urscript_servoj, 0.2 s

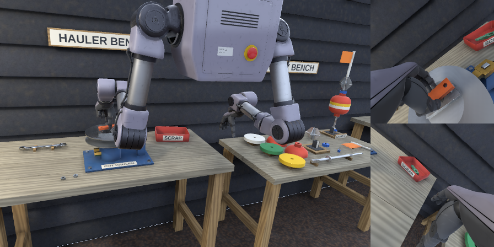R joints -27 6 129 3 -65 4, 330 -290 143, 0 0 -100, 100 0 0, 96, tips 15 -12 123, 26 105 124, 5 106 125, -16 106 122, -40 102 103. L joints -6 9 119 10 -76 3, 438 297 177, 0 -3 -100, -100 4 0, 25, tips 16 -26 124, 22 -66 126, 5 -65 126, -12 -43 56, -28 -40 51. Torso joints 578. Base. Camera -738 432 580, 87 -39 -31, -38 -92 8
servoj([-0.4637, 0.1117, 2.2446, 0.0550, -1.1338, 0.0767]) # right
rq_move(0) # right
set_thumb([0.015, -0.012, 0.123]) # right
set_index([0.026, 0.105, 0.124]) # right
set_middle([0.005, 0.106, 0.125]) # right
set_ring([-0.016, 0.106, 0.122]) # right
set_little([-0.040, 0.102, 0.103]) # right
servoj([-0.1073, 0.1620, 2.0815, 0.1671, -1.3201, 0.0569]) # left
rq_move(189) # left
set_thumb([0.016, -0.026, 0.124]) # left
set_index([0.022, -0.066, 0.126]) # left
set_middle([0.005, -0.065, 0.126]) # left
set_ring([-0.012, -0.043, 0.056]) # left
set_little([-0.028, -0.040, 0.051]) # left
set_torso([0.578])
set_base([0.000, 0.000, 0.0000])

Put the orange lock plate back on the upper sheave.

servoj([-0.4624, 0.1119, 2.2442, 0.0552, -1.1343, 0.0767]) # right
servoj([-0.1081, 0.1558, 2.0670, 0.1629, -1.3047, 0.0513]) # left
rq_move(229) # left
set_thumb([0.018, -0.046, 0.118]) # left
set_index([0.021, -0.056, 0.123]) # left
set_middle([0.005, -0.056, 0.122]) # left
